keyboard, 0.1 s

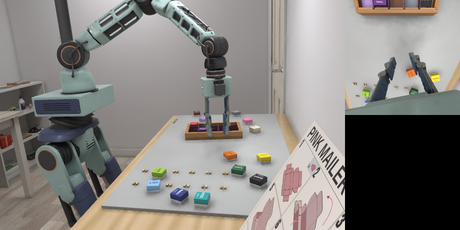R 134 311 988, -1 100 0, 99 1 14, 44. Base. Camera 401, -2 24 97, 100 8 0

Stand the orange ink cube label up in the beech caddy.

> d5 f4 s22 q2
